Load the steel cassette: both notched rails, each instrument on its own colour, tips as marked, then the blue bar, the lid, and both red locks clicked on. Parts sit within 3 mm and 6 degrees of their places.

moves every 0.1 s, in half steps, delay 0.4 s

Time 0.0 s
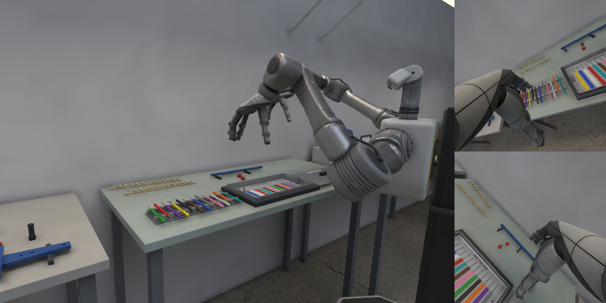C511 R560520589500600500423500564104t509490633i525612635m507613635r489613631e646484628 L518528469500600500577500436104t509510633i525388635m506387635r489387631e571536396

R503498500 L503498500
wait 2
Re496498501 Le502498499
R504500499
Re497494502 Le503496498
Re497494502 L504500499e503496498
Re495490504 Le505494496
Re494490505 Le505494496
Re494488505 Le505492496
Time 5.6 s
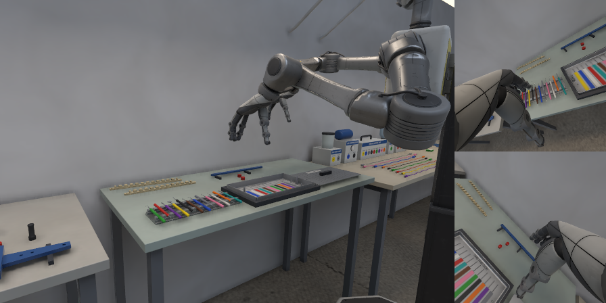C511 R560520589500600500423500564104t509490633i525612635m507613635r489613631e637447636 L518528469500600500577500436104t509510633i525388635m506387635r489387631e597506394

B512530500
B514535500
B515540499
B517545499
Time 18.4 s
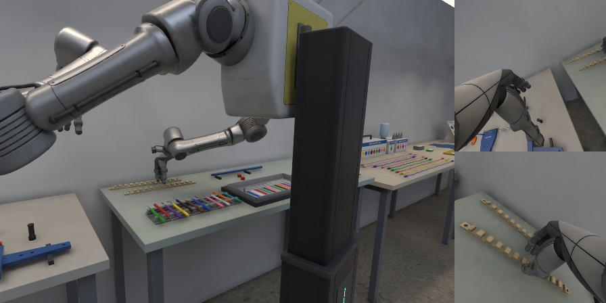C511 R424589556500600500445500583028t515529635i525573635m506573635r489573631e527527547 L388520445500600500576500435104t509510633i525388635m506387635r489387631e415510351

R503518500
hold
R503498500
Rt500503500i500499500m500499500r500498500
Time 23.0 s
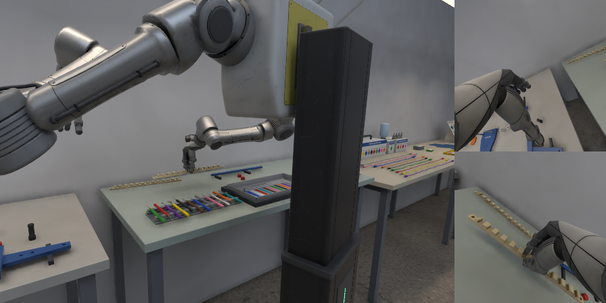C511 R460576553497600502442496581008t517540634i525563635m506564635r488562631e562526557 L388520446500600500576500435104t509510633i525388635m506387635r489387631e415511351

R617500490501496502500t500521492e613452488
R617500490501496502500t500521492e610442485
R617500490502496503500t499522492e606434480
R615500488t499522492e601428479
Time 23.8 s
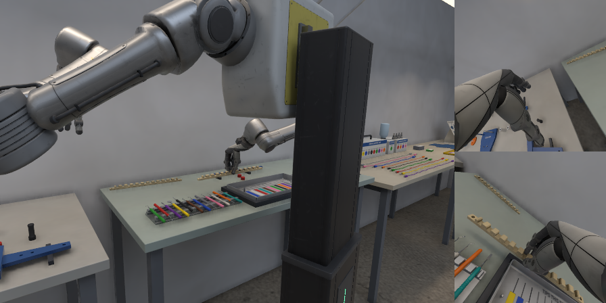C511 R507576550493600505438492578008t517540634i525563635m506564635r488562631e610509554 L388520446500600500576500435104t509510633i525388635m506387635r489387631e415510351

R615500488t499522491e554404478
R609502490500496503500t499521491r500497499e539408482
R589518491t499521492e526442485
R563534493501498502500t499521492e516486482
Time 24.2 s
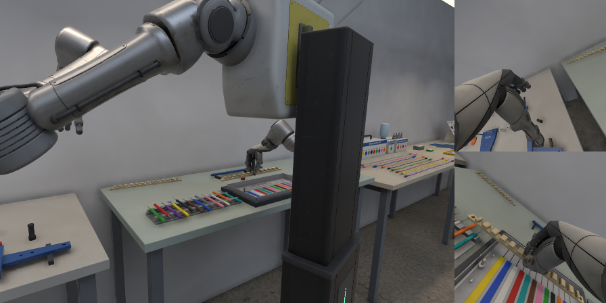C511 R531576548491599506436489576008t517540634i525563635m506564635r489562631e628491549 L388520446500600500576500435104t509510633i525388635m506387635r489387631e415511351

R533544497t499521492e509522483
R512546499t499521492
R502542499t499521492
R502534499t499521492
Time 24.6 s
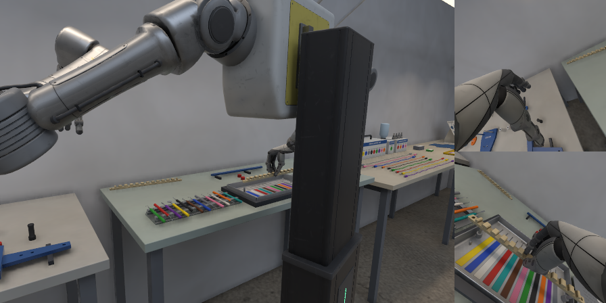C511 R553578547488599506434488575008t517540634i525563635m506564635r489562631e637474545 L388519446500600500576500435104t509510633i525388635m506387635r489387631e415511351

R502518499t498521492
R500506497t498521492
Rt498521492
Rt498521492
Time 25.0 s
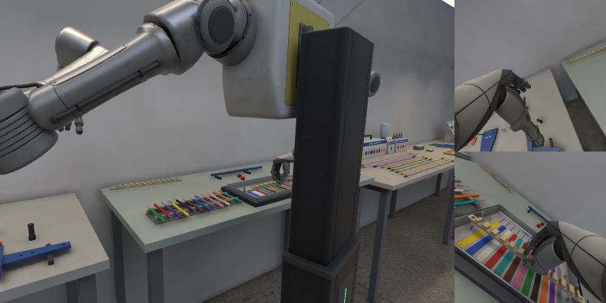C511 R557587547488599507435487574008t517540634i525563635m506564635r489562631e639480541 L388519446500600500576500435104t509510633i525388635m506387635r489387631e415511351

R502498499t498521492
Rt498521492
Rt498521492
Rt498521492
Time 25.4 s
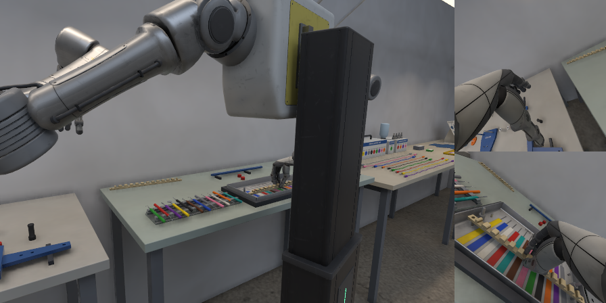C511 R557590547488599507435487574008t517540634i525563635m506564635r489562631e639482540 L388520446500600500576500435104t509510633i525388635m506387635r489387631e415511351

R500498497t498521492
Rt498521492
Rt498521492
Rt498521492
Rt498521492
Rt498521492
R499500498t498521492
R498504501496498501500t498521492
R500508503494498499500t497521492
R501510502t497521492
R502510499t497521492
R500510497t497521492
R500512497t497521492
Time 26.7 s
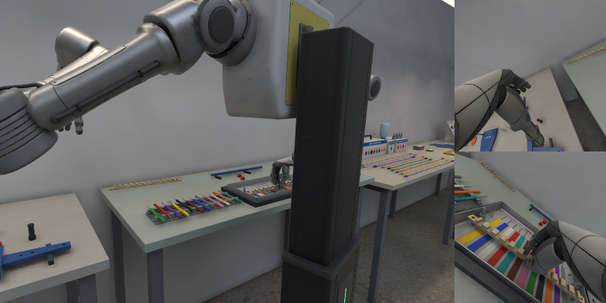C511 R556590547488599506434488574008t517540634i525563635m506564635r489562631e639483541 L388519446500600500576500435104t509510633i525388635m506387635r489387631e415511351

R500514497t497521492
R502512499t497521492
Rt497521492
Rt497521492
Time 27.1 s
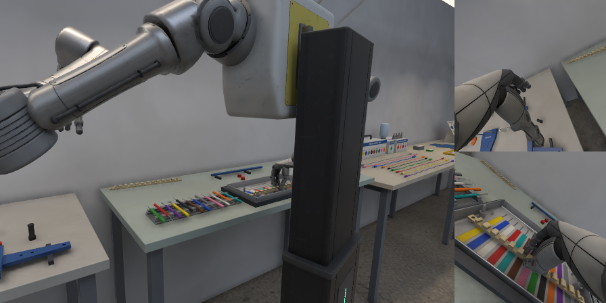C511 R556593547488599504434489574008t517540634i525563635m506564635r489562631e639484540 L388519446500600500576500435104t509510633i525388635m506387635r489387631e415511351

Rt497521492
Rt497521492
Rt498511497i499494498m500497499r500498499
Rt500501500i500499500m500499500r500499500
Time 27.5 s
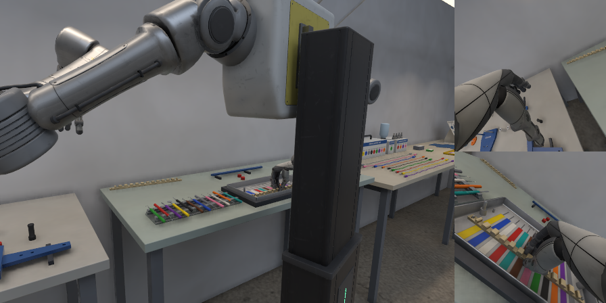C511 R556595547488599504434489574008t517539634i525563635m506564635r489562631e639486539 L388519446500600500576500435104t509510633i525388635m506387635r489387631e415511351

Rt500499500i500501500m500501500r500501500
hold
Ri500501500m500501500r500502500
Rt500499500i500501500m500501500
Rt499495500i500505500m500505500r500505500
Rt498490500i500510500m500508500r500509500
Rt498489500i499510500m500506500
Rt498489500i500504500
hold
Rt499494500i500498500
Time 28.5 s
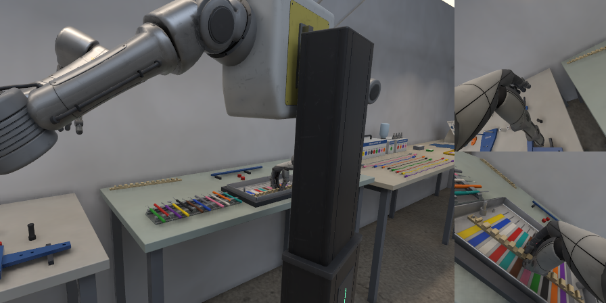C511 R557595547488599504434489574014t516537634i525566635m506567635r489565631e638486539 L388519446500600500576500435104t509510633i525388635m506387635r489387631e415511351

R500492497
R502476499
R500450500t500502500e496456521
R494422499t501504500e494432531
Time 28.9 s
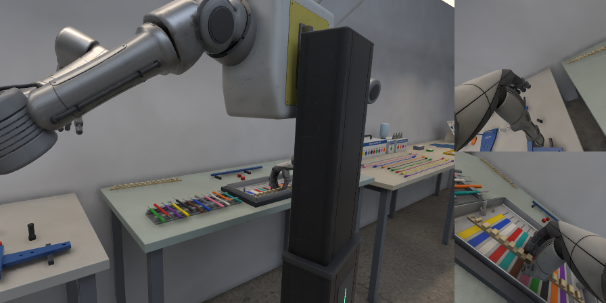C511 R556595547488599504434489574030t515527634i525574635m506573635r489573631e638486540 L388520446500600500576500435104t509510633i525388635m506387635r489387631e415511351

R476420501500502500500t501505500
R447442507
R417468512499504498500
R397486515499504498500e457570526
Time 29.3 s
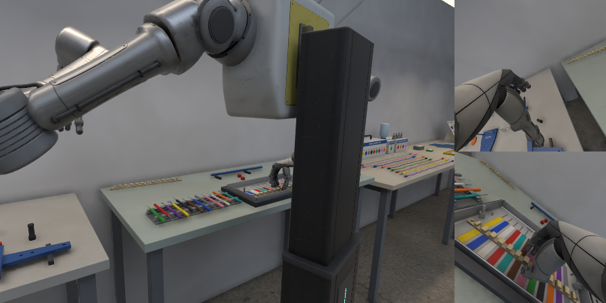C511 R557590547488599504434489574033t514524634i525573635m506573635r489573631e638482541 L388519446500600500576500435104t509510633i525388635m506387635r489387631e415510351

R390496515499504498500
R386498516500504497500
R387498515500504497500
R387496515499504498500e415586528
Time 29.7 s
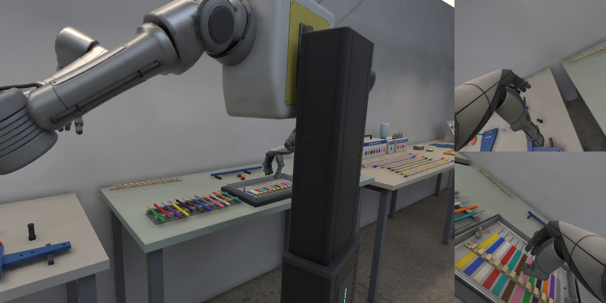C511 R547578548489599504435490575028t515529634i525573635m506573635r489573631e635478547 L388519446500600500576500435104t509510633i525388635m506387635r489387631e415511351

R388496517499506498500e407578530
R388496517500506497500e400572528
R388498517500504497500e395566522
R387498518499504498500e391558520
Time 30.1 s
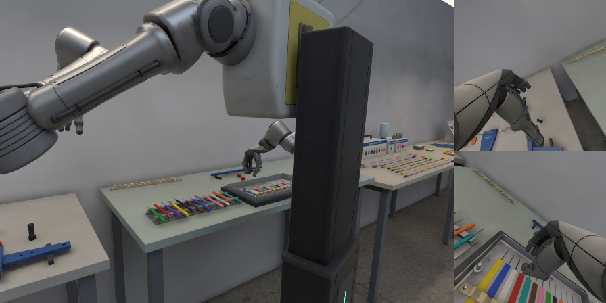C511 R523578552491600503437492577028t515529634i525573635m506573635r489573631e623496552 L388520446500600500576500435104t509510633i525388635m506387635r489387631e415510351

R388498517500506500500e388550517
R388496517500506500500
R390496515500504497500
R388496517499504498500
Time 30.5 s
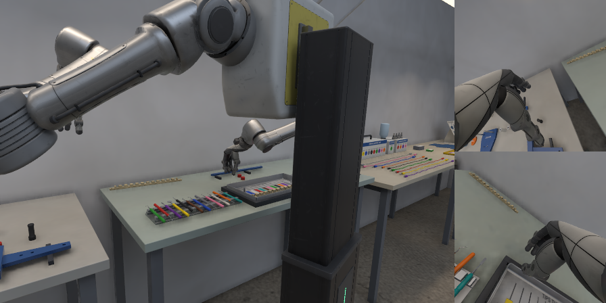C511 R500578555494600503440494580028t515529634i525573635m506573635r489573631e603511557 L388519446500600500576500435104t509510633i525388635m506387635r489387631e415510351

R388498517499504498500e383518503
R388498517500504500500e383510500
R390496518502504499500e385506496
R390496518500506500500e385502489
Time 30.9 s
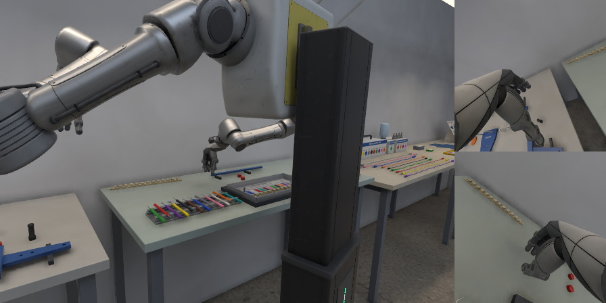C511 R476578559495600502443496582028t515529634i525573635m506573635r489573631e580520559 L388520446500600500576500435104t509510633i525388635m506387635r489387631e415510351

R391496517500506500500e386496485
R390498518500504500500e385492481
R391498517499504498500e385488476
R390498518499506498500e384480469
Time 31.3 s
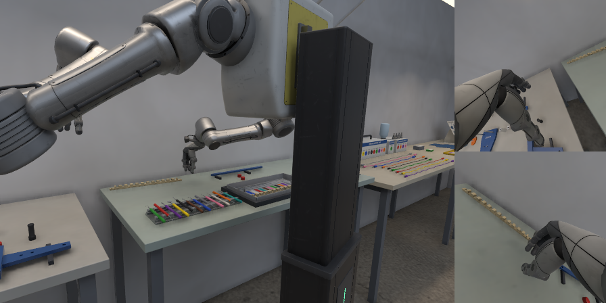C511 R453578562497600501445497583028t515529634i525573635m506573635r489573631e556523559 L388520446500600500576500435104t509510633i525388635m506387635r489387631e415510351

R391498517e383474462
R395502519500504500500e384470454
R414518517501504502500e399476450
R443540512501504502500
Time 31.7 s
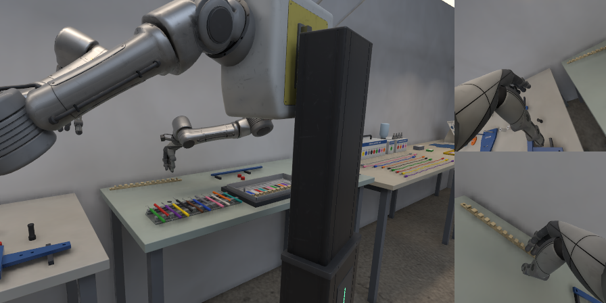C511 R429578565499600500448499585028t515529634i525573635m506573635r489573631e532522555 L388520446500600500576500435104t509510633i525388635m506387635r489387631e415511351

R475552507
R495546504
R505532503
R507516502
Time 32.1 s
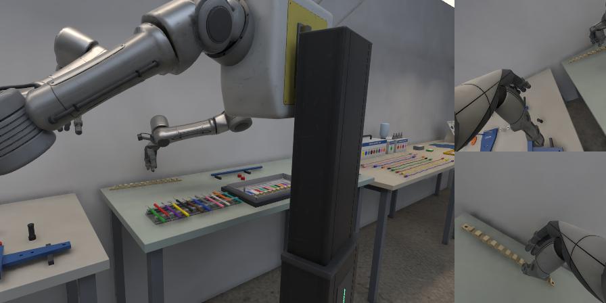C511 R407579568501600499451501587028t515529634i525573635m506573635r489573631e509516546 L387520445500600500576500435104t509510633i525388635m506387635r489387631e415510351

R504506502
hold
hold
hold
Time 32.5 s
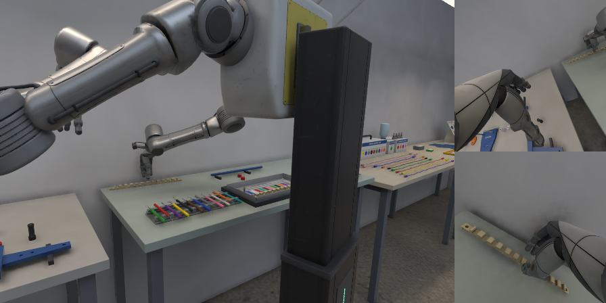C511 R403589569501600499451501587028t515529634i525573635m506573635r489573631e503517540 L388520445500600500576500435104t509510633i525388635m506387635r489387631e415510351

hold
hold
hold
R506496501
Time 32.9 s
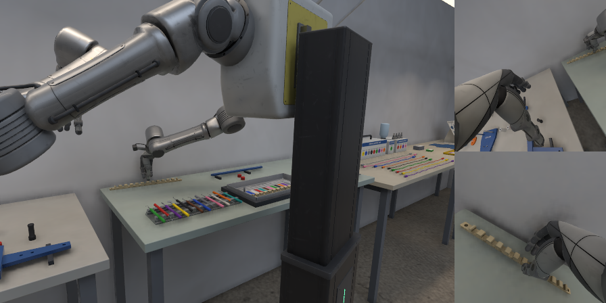C511 R403590569500600500451500587028t515529634i525573635m506573635r489573631e503517539 L387520445500600500576500435104t509510633i525388635m506387635r489387631e415510351

hold
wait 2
R506510501
R506524501
R506530501
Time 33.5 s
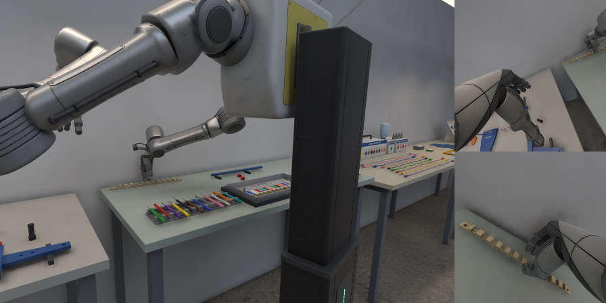C511 R404589569500600500451500587028t515529634i525573635m506573635r489573631e504517539 L388520445500600500576500435104t509510633i525388635m506387635r489387631e415510351

R504526499
R506516501
R504506499
hold
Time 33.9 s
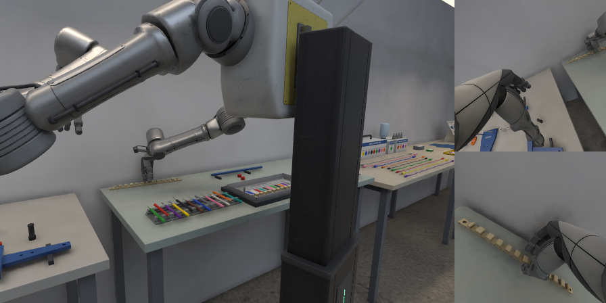C511 R404593570500600500451500587028t515529634i525573635m506573635r489573631e503518538 L388520445500600500576500435104t509510633i525388635m506387635r489387631e415510351

Ri500499500m500498500r500498500
Rt500503501i500496500m500495500r500495500
hold
Rt501504500i500496500m500495500r500495500
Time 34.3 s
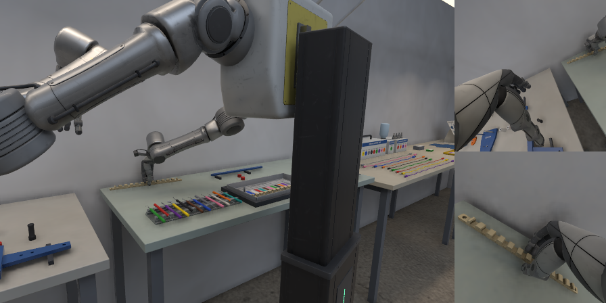C511 R404596570500600500451500587028t515529634i525573635m506573635r489573631e502519536 L388520445500600500576500435104t509510633i525388635m506387635r489387631e415510351

Rt501505500i500496500m500495500r500495500
Rt501505500i500496500m500495500r500495500
Rt501504500i500496500m500495500r500495500
Rt501505500i500496500m500495500r500495500
Rt500500499i500495500m501500500r500499500
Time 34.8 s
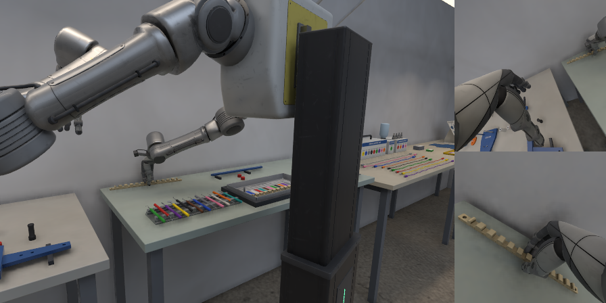C511 R404596570500600500451500587020t515532634i525569635m506567635r489568631e502519536 L388520445500600500576500435104t509510633i525388635m506387635r489387631e415510351

Rt500500499i500495500
Rt501504499i500499500m500498499r500499499
Rt502514497i499496498m500495498r500498499
Rt502521494i498493497m499493498r500498499
